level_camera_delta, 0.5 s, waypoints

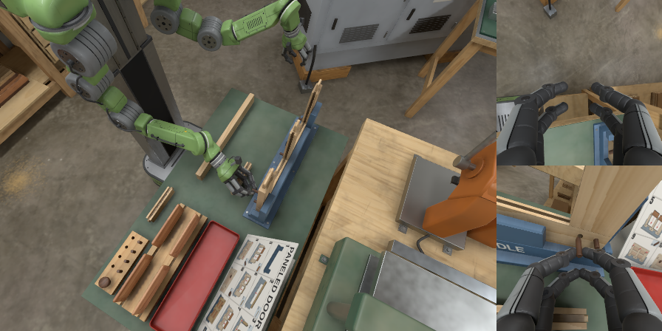R 15 904 319, 70 48 -54, -42 -34 -84, 4, tips 18 -10 146, 18 11 147, -18 5 145, -18 -6 145. L 224 802 885, 34 94 10, 82 -25 -51, 34, tips 19 25 146, 18 -25 146, -18 -26 147, -18 25 147. Base. Camera 972, 1 91 42, 100 -1 0

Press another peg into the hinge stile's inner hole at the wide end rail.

R499501498500500500496t500511495i500483492m500487494r500513494 L500500500500500500499t500500500i500500500m500500500 B500500500
